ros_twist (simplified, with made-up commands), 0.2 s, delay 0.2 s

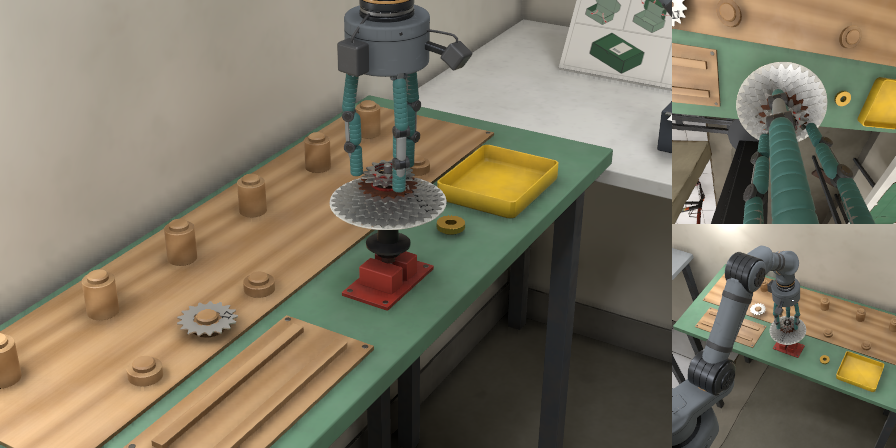R 620 -94 163, 0 0 -100, 78 -63 0, 63. Base. Camera -37 982 775, 50 -72 -48, -83 -55 -3

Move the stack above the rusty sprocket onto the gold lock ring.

twist: {linear: {x: 0.001, y: 0.000, z: 0.034}, angular: {x: 0.00, y: 0.00, z: 0.00}}
gripper: {position: 0.058}
cmd_vel: {linear: {x: 0.000, y: 0.000}, angular: {z: 0.00}}
